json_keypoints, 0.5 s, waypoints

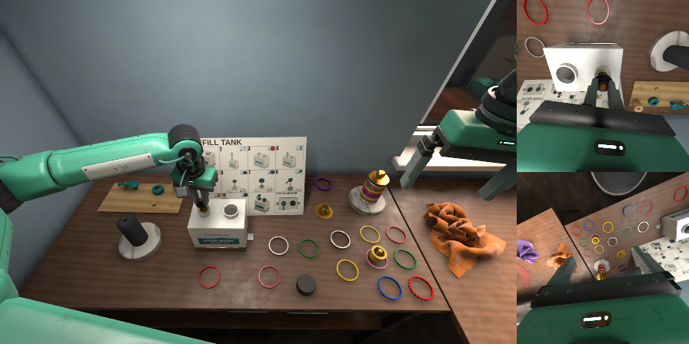R 430 -239 472, 0 0 -100, 1 100 0, 110. L 510 258 215, 0 0 -100, -1 100 0, 19. Base. Camera 135 15 749, 69 13 -71, 18 -98 0
{"right": {"points": [429.2, -239.6, 592.4, 429.0, -304.5, 472.3, 430.0, -174.5, 472.5]}, "left": {"points": [510.8, 257.0, 334.9, 510.3, 277.1, 215.0, 510.6, 237.9, 214.9]}, "base": [0.0, 0.0, 0.000]}

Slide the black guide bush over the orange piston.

{"right": {"points": [429.1, -239.4, 592.5, 428.9, -304.3, 472.4, 430.0, -174.3, 472.5]}, "left": {"points": [511.3, 256.7, 306.3, 510.6, 282.3, 186.4, 511.0, 232.2, 186.2]}, "base": [0.1, -0.1, 0.000]}
